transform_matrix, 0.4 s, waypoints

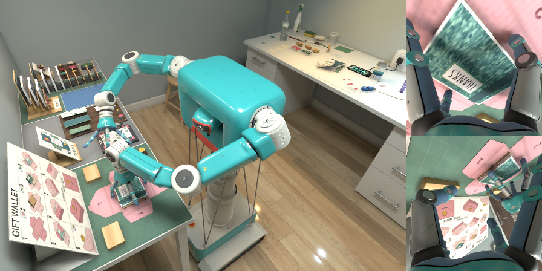R 466 -238 109, 33 66 -67, 5 70 71, 69, tips 0 -42 123, 96 0 109, 0 41 124, -93 0 111. L 466 -47 19, 1 1 -100, -100 7 0, 124, tips 0 69 123, 95 0 110, 0 -68 123, -96 0 109. Base. Camera 587 664 881, -43 -62 -66, -82 57 0
right matrix: -0.943 0.050 0.330 0.466 0.269 0.700 0.662 -0.238 -0.198 0.713 -0.673 0.109; gripper: 0.069; thumb: 0.000 -0.042 0.123; index: 0.096 0.000 0.109; middle: 0.000 0.041 0.124; ring: -0.093 0.000 0.111
left matrix: -0.072 -0.997 0.005 0.466 -0.997 0.072 0.007 -0.047 -0.007 -0.005 -1.000 0.019; gripper: 0.124; thumb: 0.000 0.069 0.123; index: 0.095 0.000 0.110; middle: 0.000 -0.068 0.123; ring: -0.096 0.000 0.109
base: 0.000 0.000 0.000

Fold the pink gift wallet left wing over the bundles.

right gripper: 0.070; ring: -0.096 0.000 0.108
left matrix: -0.098 -0.994 0.055 0.465 -0.995 0.098 -0.008 -0.031 0.003 -0.055 -0.998 0.053; gripper: 0.116; thumb: 0.000 0.065 0.124; index: 0.096 0.000 0.109; middle: 0.000 -0.062 0.125
